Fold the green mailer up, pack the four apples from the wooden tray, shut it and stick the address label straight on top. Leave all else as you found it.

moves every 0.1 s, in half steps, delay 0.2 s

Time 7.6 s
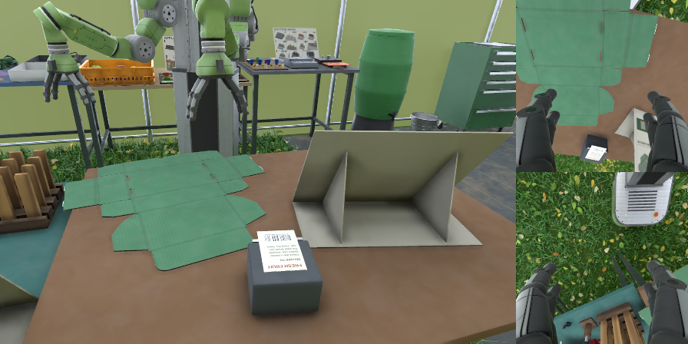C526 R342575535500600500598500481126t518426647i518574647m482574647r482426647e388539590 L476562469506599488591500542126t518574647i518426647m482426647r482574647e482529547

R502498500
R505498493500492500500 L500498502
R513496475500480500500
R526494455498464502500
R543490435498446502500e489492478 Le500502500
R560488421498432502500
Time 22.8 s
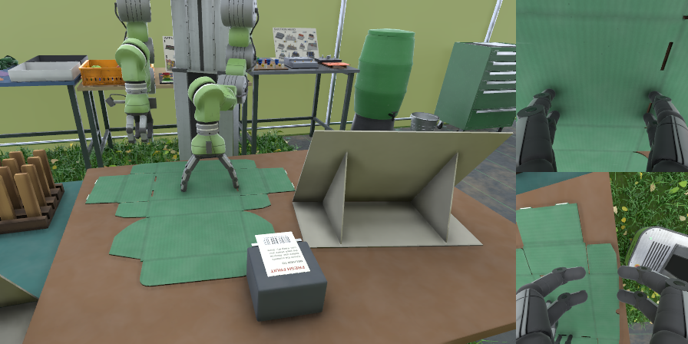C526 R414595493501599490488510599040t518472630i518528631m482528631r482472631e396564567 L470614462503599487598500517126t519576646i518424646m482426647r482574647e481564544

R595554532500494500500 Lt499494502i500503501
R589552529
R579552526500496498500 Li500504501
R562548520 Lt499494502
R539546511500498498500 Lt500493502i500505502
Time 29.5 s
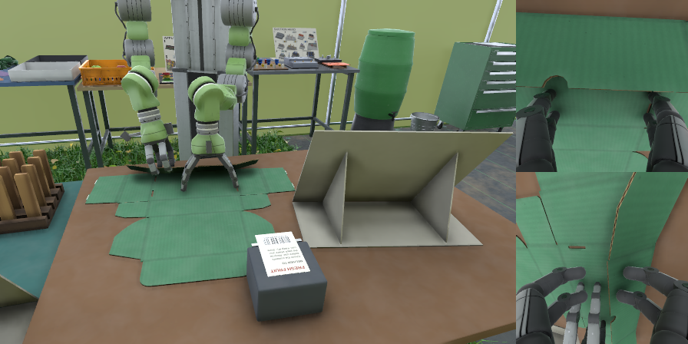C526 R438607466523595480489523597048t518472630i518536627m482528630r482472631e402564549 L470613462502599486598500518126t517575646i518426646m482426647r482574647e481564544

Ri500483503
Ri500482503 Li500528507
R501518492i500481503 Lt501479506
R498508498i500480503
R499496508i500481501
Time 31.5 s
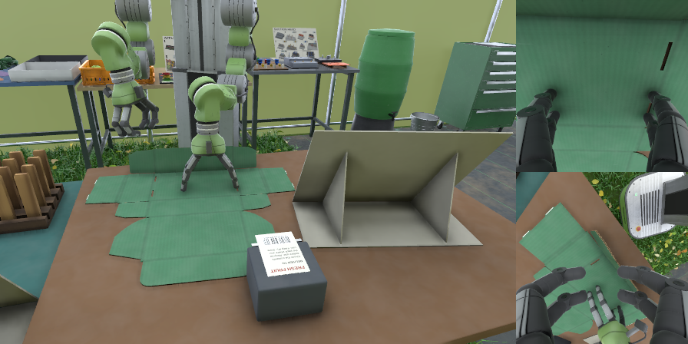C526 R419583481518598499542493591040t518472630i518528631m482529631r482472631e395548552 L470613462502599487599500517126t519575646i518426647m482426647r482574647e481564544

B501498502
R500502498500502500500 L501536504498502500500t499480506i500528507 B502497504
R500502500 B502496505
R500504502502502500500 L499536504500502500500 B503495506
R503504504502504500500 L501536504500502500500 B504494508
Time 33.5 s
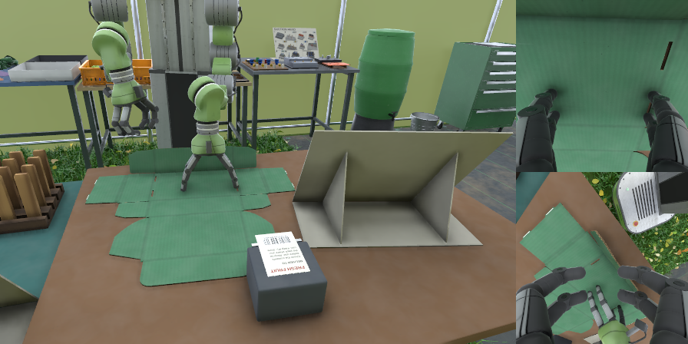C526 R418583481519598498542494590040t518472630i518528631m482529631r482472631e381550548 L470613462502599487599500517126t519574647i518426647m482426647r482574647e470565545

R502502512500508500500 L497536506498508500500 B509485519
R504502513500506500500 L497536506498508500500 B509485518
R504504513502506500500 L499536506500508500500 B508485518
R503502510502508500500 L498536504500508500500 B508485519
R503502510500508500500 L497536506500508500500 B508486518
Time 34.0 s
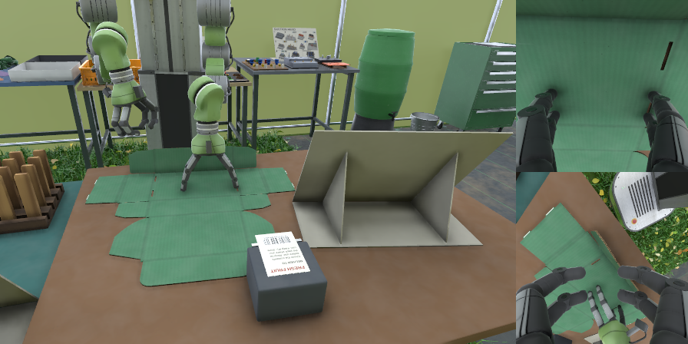C526 R418583481519598498542493591040t518472630i518528631m482529631r482472631e375551545 L470613462502599487599500517126t519575647i518427647m482426647r482574647e465565545

R504502513500506500500 L497536506498506500500t499483505i500525506 B508487517
R505502511502506500500 L498536504498506500500 B507487516
R503502510502506500500 L499536504500506500500 B507488516
R503504508502506500500 L499536504500506500500 B507488515
R503504506 L499536504500506500500 B506490514
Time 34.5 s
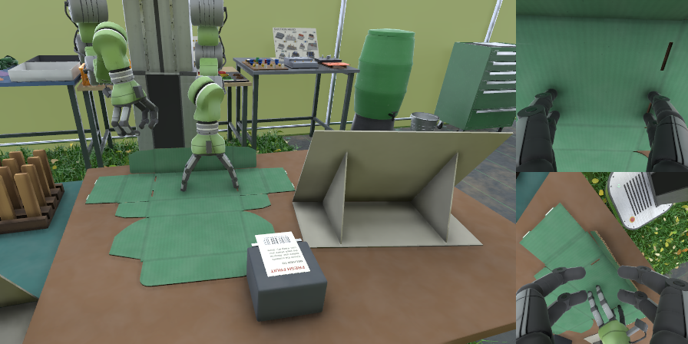C526 R418583481519598498542493590040t518472630i518528631m482529631r482472631e370551542 L470613462502599487598500517126t518575647i518426647m482426647r482574647e460566545

R505502505500504500500 L499536504498506500500t500484504i500525506 B505490512
R505502507500506502500 L499536504 B505491511
R503502506 L499536504500504500500 B505492510
R503502504502504500500 L499536504500504500500 B504494509
R504502502 L500536502 B503494507
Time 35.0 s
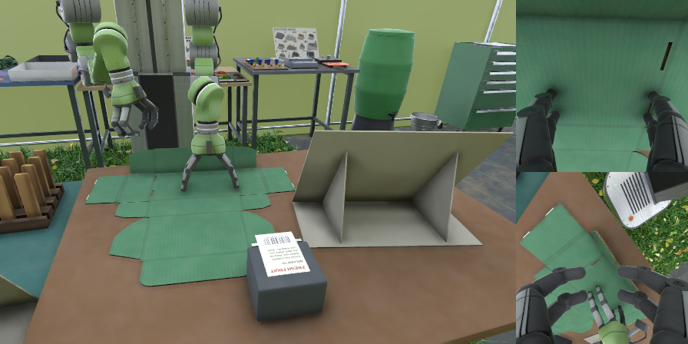C526 R418583481518598498542494591040t518472630i518528631m482529631r482472631e366551539 L470613462502599487599500517126t519574647i518426647m482426647r482574647e457566544

R504502501500502500500 L499536504498502500500 B502495506
R504502501 B502496504
B501498503
L500536502500500500500t499485505
hold
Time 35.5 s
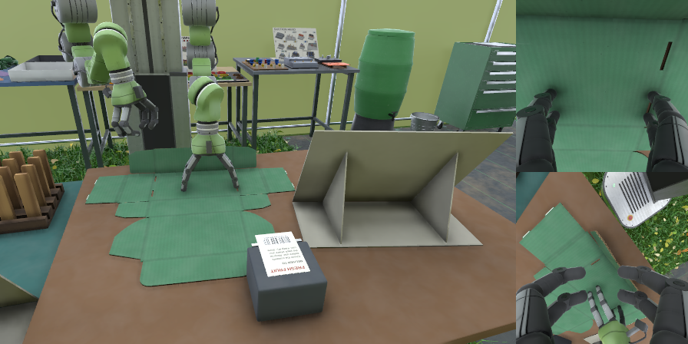C526 R418583481519598499542493591040t518472630i518528631m482529631r482472631e364552538 L470613462502599486599500517126t518574646i518426646m482426647r482574647e456566544

hold
R508518440495520495500
R513532385489540489500
R516540357486550486500 L502536502
R516540357484552486500
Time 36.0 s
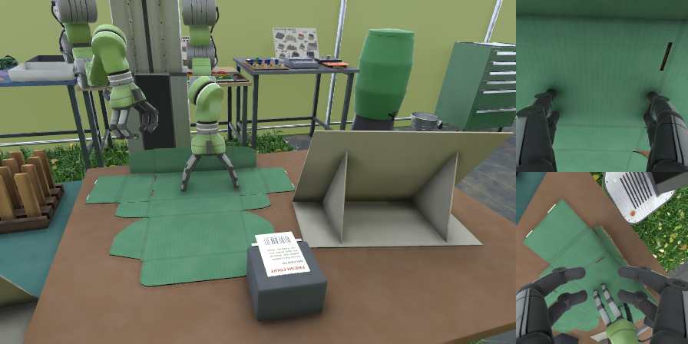C526 R419586470522597493553494585040t518472630i518528631m482529631r482472631e367555533 L470613462502599487598500517126t518574647i518426647m482426647r482574647e456566544

R516540359484554486500e521530444 Le498510512
R516540359482554486500 Lt500486504
R516540359482554486500
R516538359480554485500
R516540359480554485500
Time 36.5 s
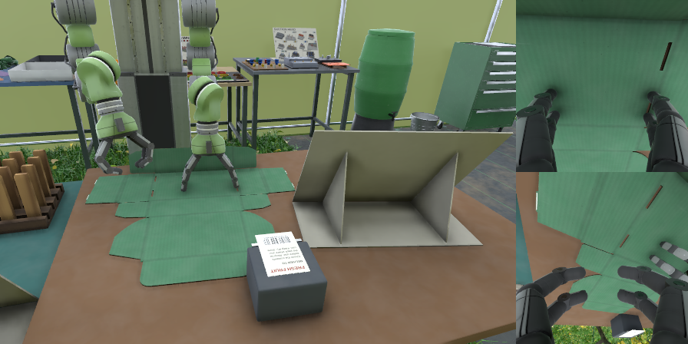C526 R423596433524592470585494552040t518472630i518528631m482529631r482472631e373559516 L470613462502599487599500517126t518574647i518426647m482426647r482574647e456566544

R518540361480554485500
R517540369481550488500 Lt499487504
R515542383483544488500
R513544413487532490500
R509546447491518495500
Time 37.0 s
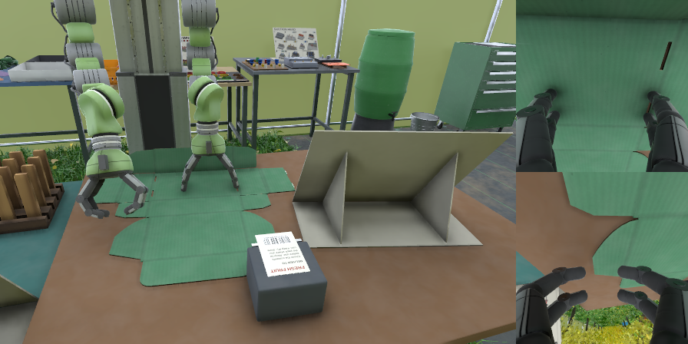C526 R426606399516585449599488511040t518472630i518528631m482529631r482472631e382553498 L470613462502599487599500517126t519574647i518426647m482426647r482574647e456565544

R509540477494508497500
R509532493 L501534504
R506518499
Lt499488504
Rt500499501
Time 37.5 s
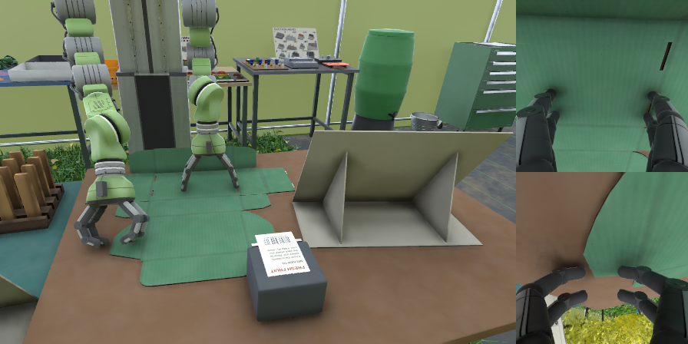C526 R428614392513582444599486503040t518472630i518528631m482529631r482472631e385551493 L470613462502599487599500517126t518574647i518426647m482426647r482574647e456565544

hold
R504506499
R506506499
R510508501500500498500
R512510502 Lt500488504
R512510502501500496500
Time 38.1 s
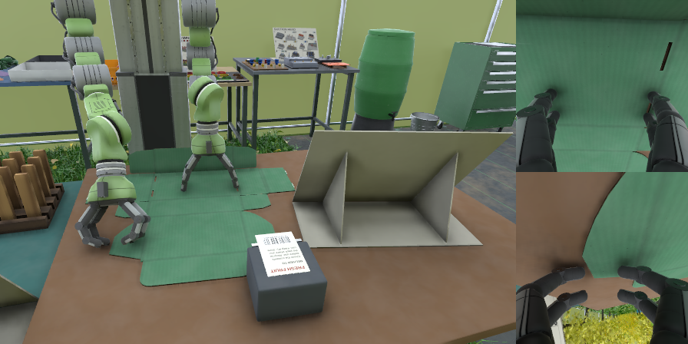C526 R429614392514582444599485503041t518471630i518528631m482529631r482472631e385551493 L470613462502599487598500517126t518574647i518426647m482426647r482574647e456566544

R508508499502500488500
R504504499502500482500
R502504500501500478500
R502502500501502476500 Lt500489503
R504502499501500476500t500502501
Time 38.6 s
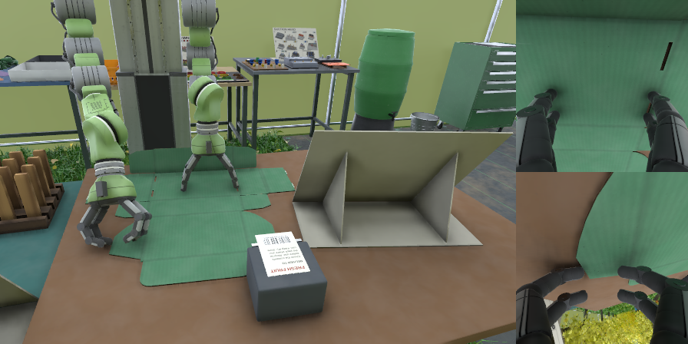C526 R430613392522580445597476503042t518470631i518528631m482529631r482472631e382553495 L470613462502599487599500517126t518575647i518426647m482426647r482574647e456566544

R504502499501500476500
R506504501501500476500t500504500 Li500525507
R506504499501500476500t500505499 Lt500488504
R510502499500500482500t501506499 Li500524507
R514500500502500488500t501507498 Li500524506
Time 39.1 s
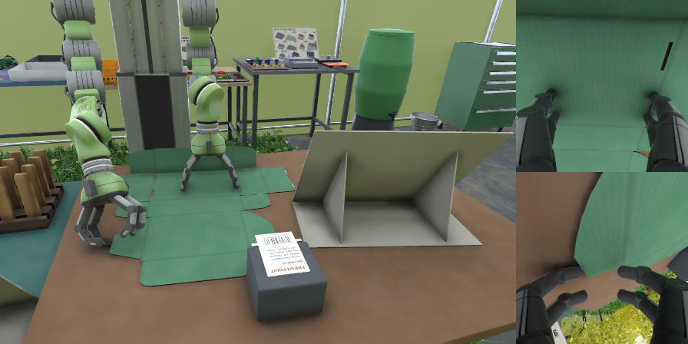C526 R429611392537575445591458503045t518468632i518528631m482529631r482472631e377556497 L470613462502599486599500517126t518575646i518427647m482426647r482574647e456566544

R518494500t501508498 L502536502
R520488503t500510497
R524480503t500512496 Li500523506
R528474504t500514496 L503536504
R532472504501502496500t500515495 Lt499486505i500522505
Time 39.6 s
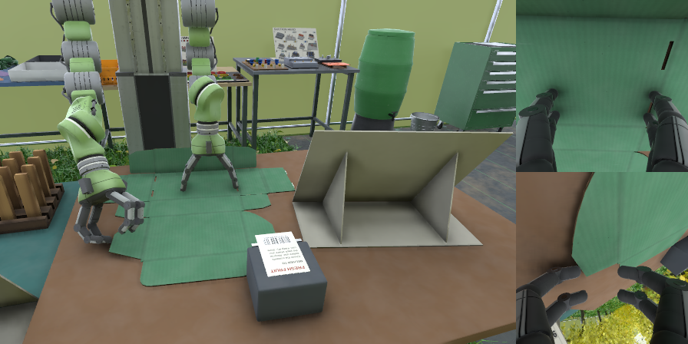C526 R430608392540574446589455503047t519465633i518528631m482529631r482472631e377556497 L470613462501599487599501517126t519576646i518428647m482426647r482574647e456565544

R536474505t500515495
R524474501t500498500 Li500522505
R520476501t500493502
R508490499 Lt499488504i500523506
R494508497502500500500t500496501
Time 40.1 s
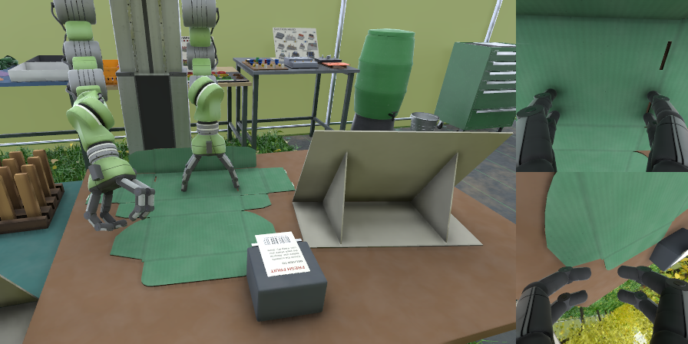C526 R437600394540573445588453503038t519474630i518528631m482529631r482472631e379554497 L470613462503599487598500517126t519574647i518426646m482426647r482574647e456565544

R474528499507496507500
R464542501515498512500
R476544513533518496500 Lt499489504
R496538528547544476500 Lt499489503
R508532535555558465500
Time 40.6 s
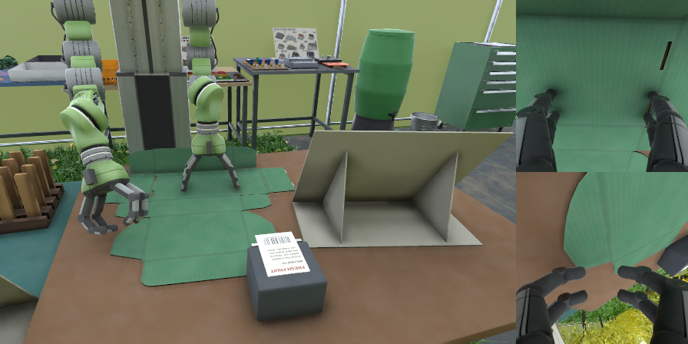C526 R431607395537580453589455494040t519472630i518528631m482529631r482472631e378553495 L470613462502599487598500517126t519574647i518426647m482426647r482574647e456565544

R512532534553558466500
R522520515535536478500
R535508496513510492500
R539498497492480499500
R539492509478458499500
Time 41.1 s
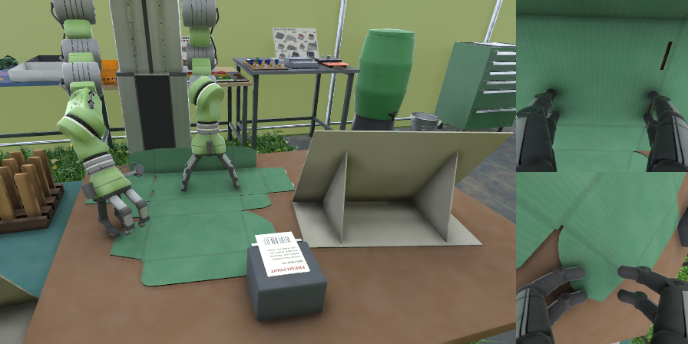C526 R435612401541585468567447448042t519470630i518528631m482529631r482472631e380547491 L470613462502599487598500517126t519575646i518426647m482426647r482574647e456565544

R536482519466444498500t500500501
R537472525458438497500 Lt498489504
R528458532450430498500
R517448538445422501500 Li500522506
R502442547441416505500
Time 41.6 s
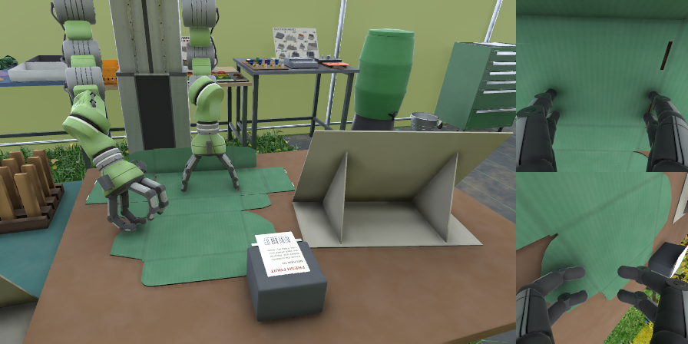C526 R445604408560573467579440511041t519471631i518528631m482529631r482472631e378555497 L470613462502599487598500518126t518574647i518426647m482426647r482574647e456565544

R494446550441420507500 Lt499489504
R494466533461448505500
R499488510486478502500
hold
R502504496
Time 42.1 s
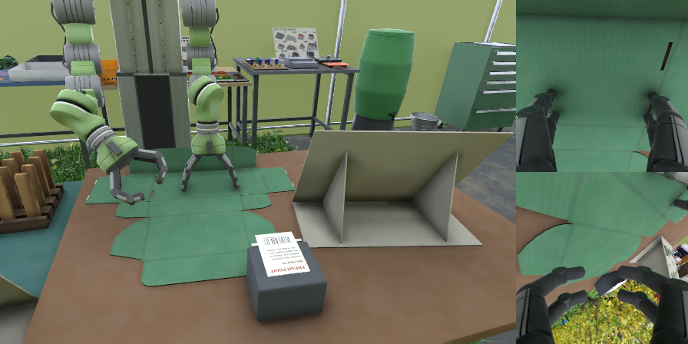C526 R444594417571566474564456563041t519471631i518528631m482529631r482472631e372561504 L470613462502599487598500518126t518575647i518426647m482426647r482574647e456565544

hold
hold
R504504497 Li500521506
R507506495
R507506495 Lt499490503
hold
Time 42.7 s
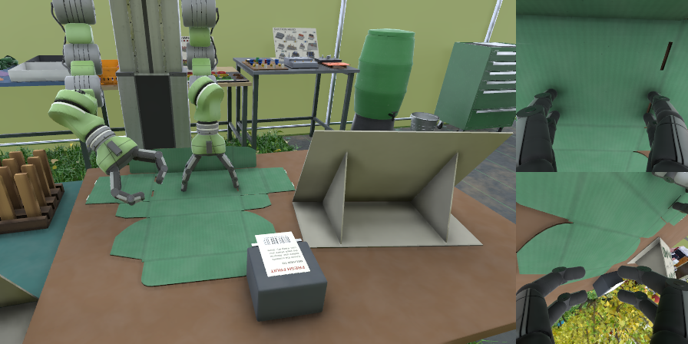C526 R444594416571566475564455563041t519471631i518528631m482529631r482472631e373560503 L470613462502599487598500518126t518574647i518426647m482426647r482574647e456565544

hold
R484520466500526514500
R464536435500550528500 Lt500490503
R457542422500562534500
R457542422500564534500
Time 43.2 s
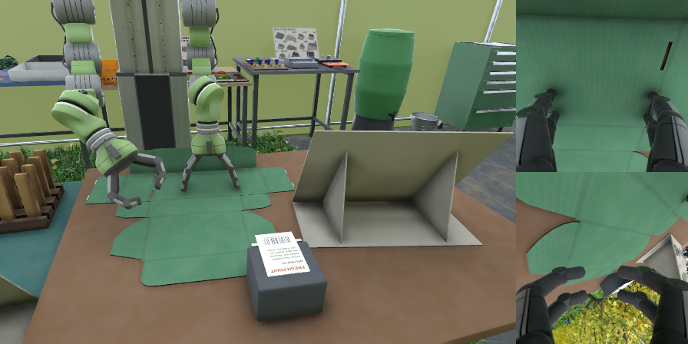C526 R440598410560572464577461551041t519471631i518528631m482529631r482472631e374559503 L470613462502599487598500518126t518575646i518426647m482426647r482574647e456565544

R461542426500562532500
R466542435498554528500
R476544455497538520500
R485546474498522514500
R497540490499510508500
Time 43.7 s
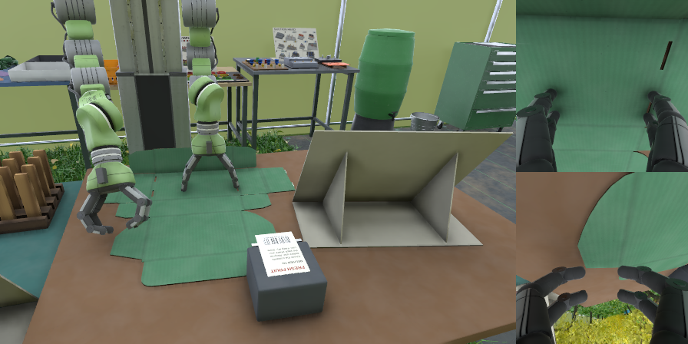C526 R429610392517582445598484506041t519471631i518528631m482529631r482472631e383551494 L470613462502599487599500517126t519574646i518426647m482426647r482574647e456565544

R504530497 Lt499490504
R506518499
hold
Lt499490503
Li500520506
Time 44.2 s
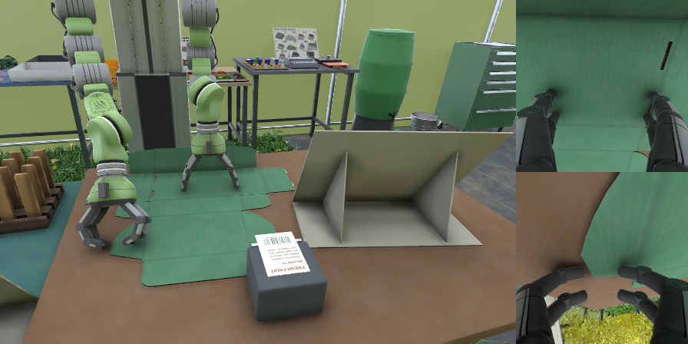C526 R429614391513582444599486504041t518471630i518528631m482529631r482472631e385550492 L470613462502599487598500517126t519575647i518426647m482426647r482574647e456565544

hold
R506510501502502498500
R508510501
R510512501501500496500
R510512501
R508512501
hold
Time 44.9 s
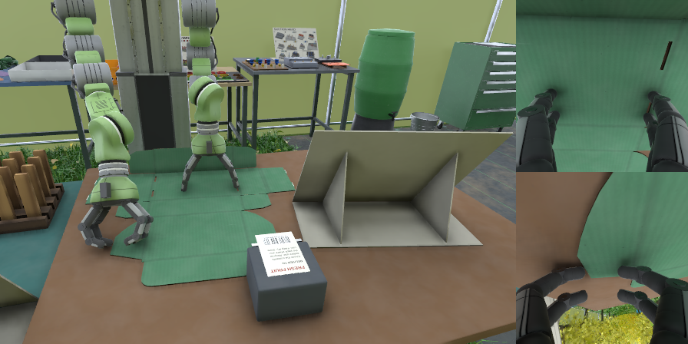C526 R430614391514582444599485504041t518471630i518528631m482529631r482472631e386550492 L470613462502599487598500517126t518574646i518426647m482426647r482574647e456565544

Rt500502501
Lt499490504
R504512501501500496500
R504510501501500490500t500503500
R504506499502500482500 Li500519506
R504506499501500478500t500504500
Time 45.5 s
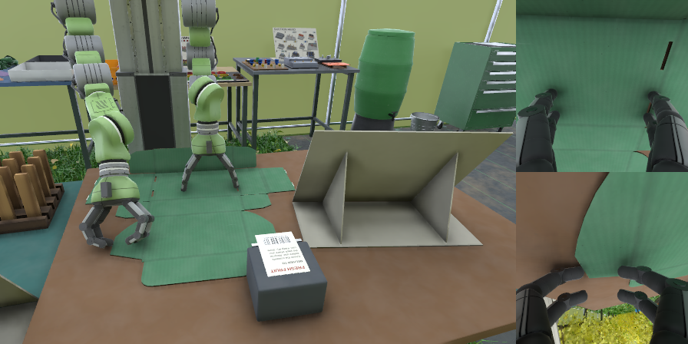C526 R431614391518581444598482504042t518470631i518528631m482529631r482472631e385550493 L470613462502599487598500518126t518575647i518427647m482426647r482574647e456565544

R504504499501502476500
Rt500505500 Lt499491503i500519505
R508510499501500492500
Rt500506499 Li500518505
hold
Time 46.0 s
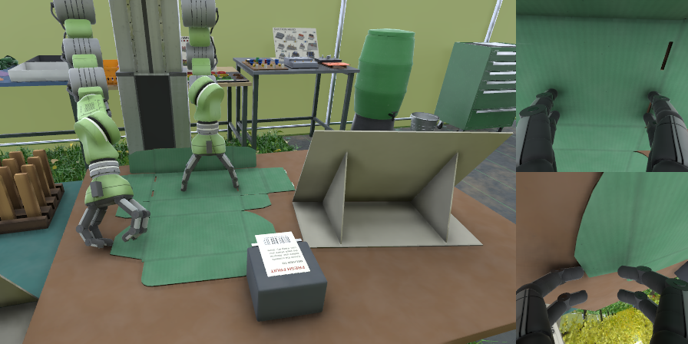C526 R430613391526579445595470503043t518469631i518528631m482529631r482472631e381553494 L470613462502599487598500518126t518575647i518427647m482426647r482574647e456566544

Rt500507499 Li500518505
R508510499501500496500
R510508499500500488500 Li500517504
R510506499501500480500t501507498 Lt499491503
R510504499501500476500t501508498
R510506499501500476500t501509497
R512508502500500482500 Li500516505
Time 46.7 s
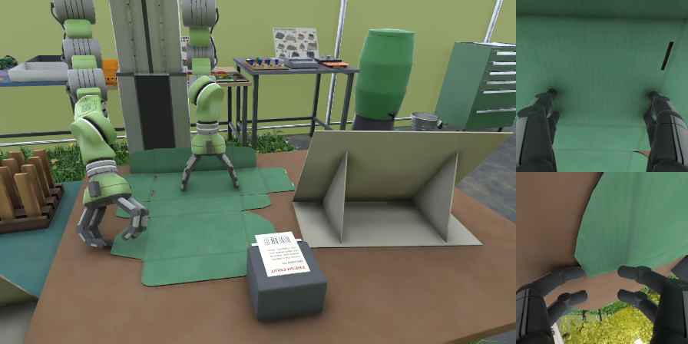C526 R430612391532577445593463504043t518469632i518528631m482529631r482472631e379555495 L470613462502599486598500518126t518575646i518427647m482426647r482574647e456566544

R514512502t500510497 Lt499490503
hold
Rt500510497 Li500515505
Rt500511496
R520510503501502492500
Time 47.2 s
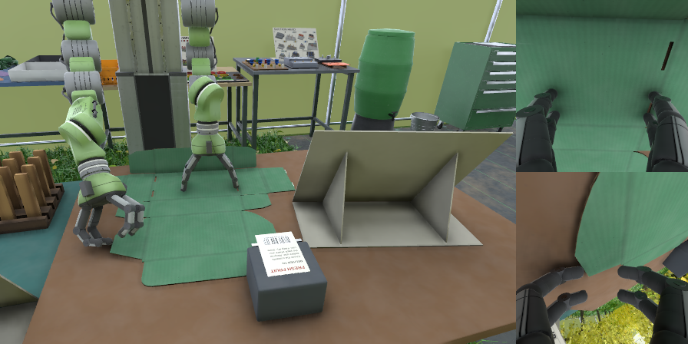C526 R430611391538574445590457504043t519470631i518528631m482529631r482472631e377556496 L470613462502599487598500518126t518575646i518427647m482426647r482574647e456566544

R524506503
R526498503501500492500t500512496 Lt499490503i500515505
R526490503t500513496
R516478500501502496500t500499501
R514476502t500493503 Lt499490503i500515505
R516474502t500492503 Li500516505
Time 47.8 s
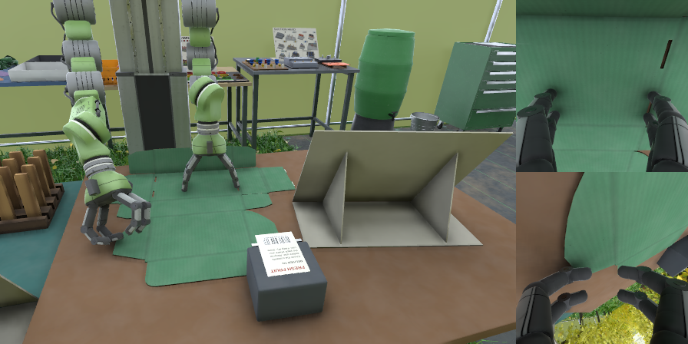C526 R434608392541573446588454504032t518480628i518528631m482529631r482472631e378556496 L471613462503599487598500518126t518574646i518426647m482426647r482574647e456565544

R518474502t500494501
R520474501
R520480501
R508490499
R492506497 Lt499491504
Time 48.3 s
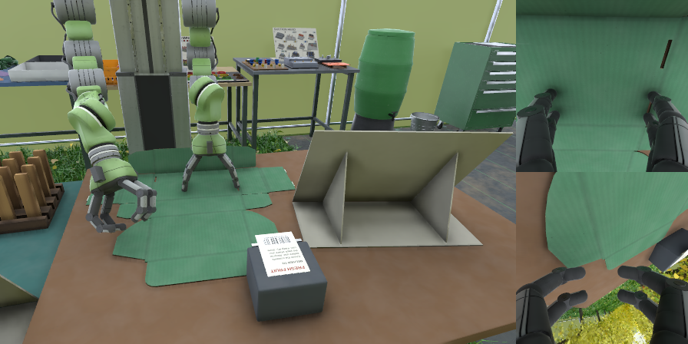C526 R439601393541573445588453503041t518471630i518528631m482529631r482472631e380554496 L471613462502599487598500518126t518574646i518426647m482426647r482574647e456565544

R472528498507496507500
R462542501517498512500
R474544513533520496500
R496538528547544476500
R507534537555558467500
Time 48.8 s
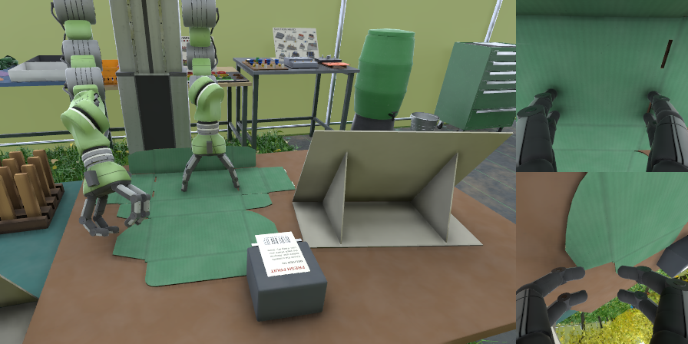C526 R432607394538580453589455495041t518471630i518528631m482529631r482472631e379552494 L470613462502599487598500518126t519574647i518426647m482426647r482574647e456565544

R510530534553556466500
R523520513535536478500
R535510496513510492500 Lt499491503
R540500499492480499500t500500501
R539494511478458499500 Li500514505
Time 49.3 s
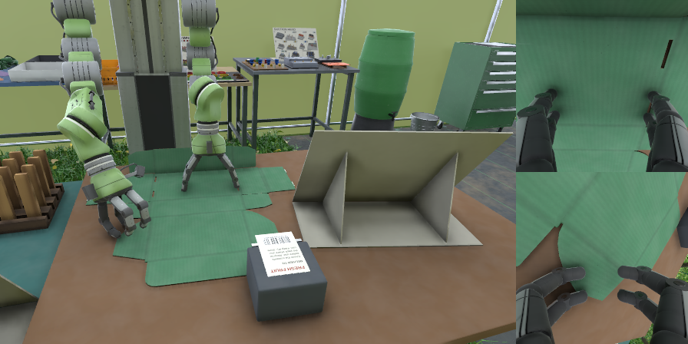C526 R437612400542585468569447450043t518469630i518528631m482529631r482472631e381546490 L470613462502599487598500518126t519575647i518427647m482426647r482574647e456565544

R538488519466446498500
R539474525458438495500 Lt499491503
R530458532450428498500
R515448538444422499500 Li500514504
R500444548439416504500 L499534504
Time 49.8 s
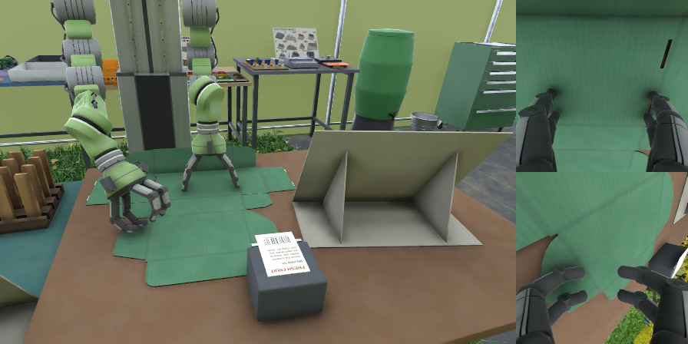C526 R446606406558575468580439503040t518472631i518528631m482529631r482472631e378554496 L470613462502599487598500518126t519574647i518426647m482426647r482574647e456565544

R492446549441418507500
R494464531461446505500
R498488512 Lt499492502
L499534504
hold
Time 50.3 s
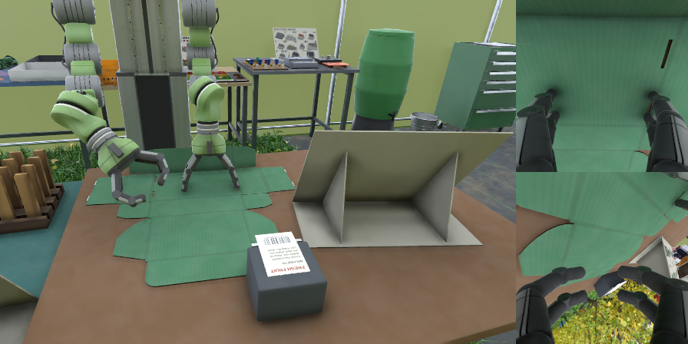C526 R445595416571566475564456563040t518472631i518528631m482529631r482472631e373560503 L470613462502599487598500518126t519575646i518426647m482426647r482574647e456565544

R499504492500504502500
R484518466500524514500
R469534440501546526500
R463540425500560532500 Lt499491503i500513504
R462542421500564534500
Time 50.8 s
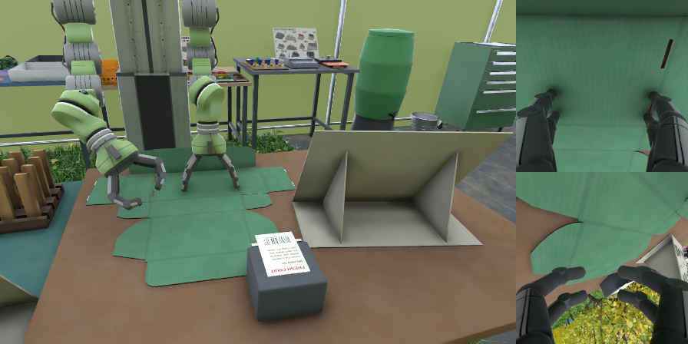C526 R441598410560572465576461552040t518472631i518528631m482529631r482472631e375559502 L470613462502599487598500518126t519575646i518426647m482426647r482574647e456565544

R463542425498560532500
R468542433498554528500 Lt498491504
R478542453497538520500
R487542472498522514500
R497540490
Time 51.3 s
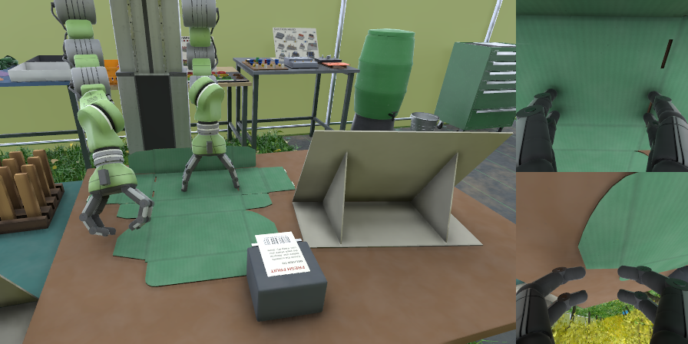C526 R431611391518582446598484508040t518472631i518528631m482529631r482472631e384551493 L470613462502599487598500518126t518574647i518426647m482426647r482574647e456565544

R504528497
R504516499
R504510501 Lt499491503
hold
hold
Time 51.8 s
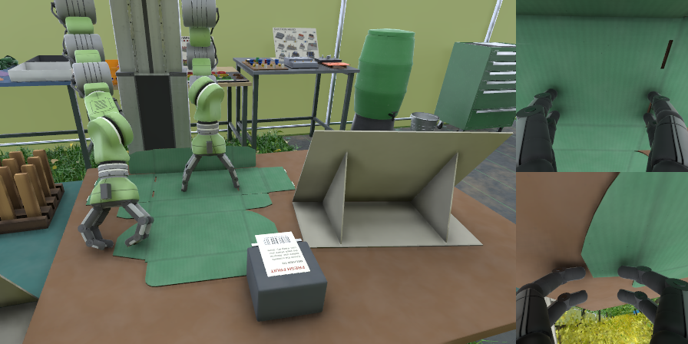C526 R431614390515582445599486506040t518472630i518528631m482529631r482472631e386549491 L470613462502599487598500518126t518575647i518427647m482426647r482574647e456565544

R506510501500502498500 Li500512505
R508510501
R512510502501500496500t500500501
R512512502 Lt499492503i500512504
hold
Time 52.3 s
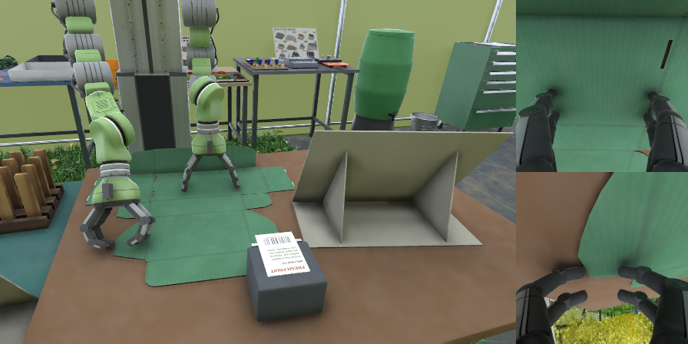C526 R432614391515582445599485506042t518471630i518528631m482529631r482472631e387548491 L470613462502599487598500518126t518574647i518426647m482426647r482574647e456565544

Lt499492502
hold
Rt500502501 Li500511503
R504512501501500496500t500503501
R504508501501500490500
R504506501502502482500
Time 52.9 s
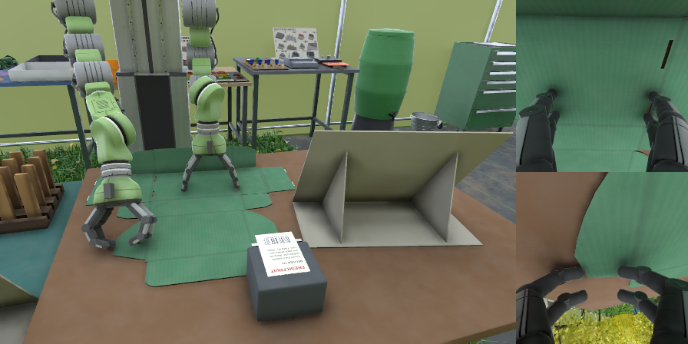C526 R432614391516582445599485506043t518470631i518528631m482529631r482472631e387548491 L470613462502599486598500518126t518575646i518427647m482426647r482574647e456566544

R504506501503502476500t500504500 L499536504
R504506501501500476500t501505500 Lt500491503
R506508501
R508510501501500492500t501506500 Lt500491504
Rt500506499 Li500510503
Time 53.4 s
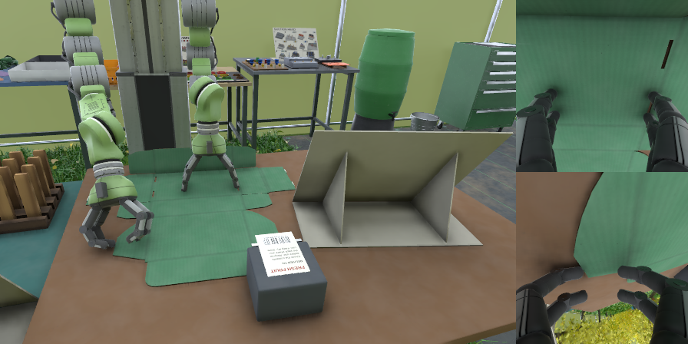C526 R432613391527579445596471505043t518469631i518528631m482529631r482472631e382552493 L470613462502599486598500518126t518575646i518427647m482426647r482574647e456566544

Rt500507499 L499536504
R508512501t500508498
R508510501502502488500 Lt499490503i500510504
R508506501501500480500t500508498
R510506503501500476500
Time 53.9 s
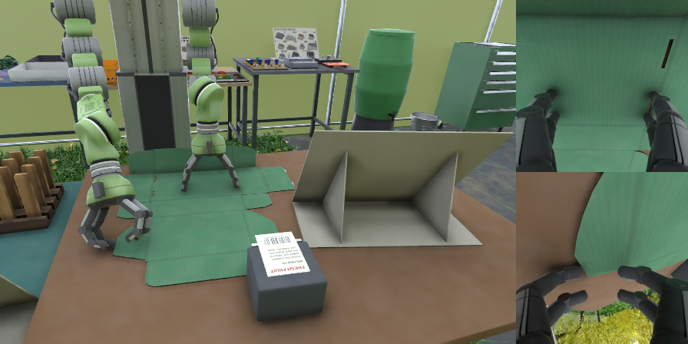C526 R432612391529579446595468505043t519469632i518528631m482529631r482472631e382552493 L470613462502599487598500518126t519575647i518427646m482426647r482574647e456566544

R510506501501500476500t500509497 Li500510504
R512508502502502482500
Rt500510496
Li500509503
R514512504501500494500t500510496
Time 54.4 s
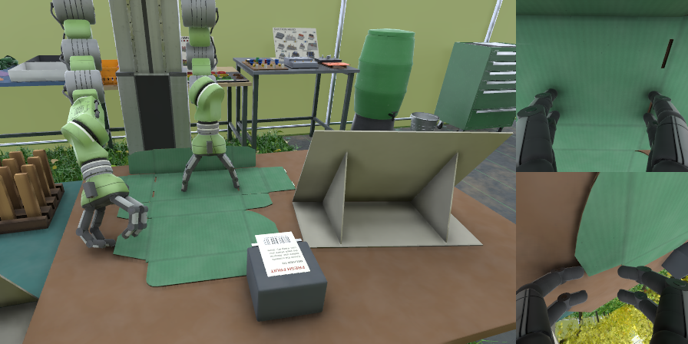C526 R432611391539575446590457505043t518469632i518528631m482529631r482472631e378555494 L470613462502599486598501518126t519575646i518427647m482426647r482574647e456565544

Rt500510496 Lt498490504
Li500508503
Rt501510496
R518508504501502494500t501510496
R522504505501502492500t501510496
R523498507t500511496 Li500507503
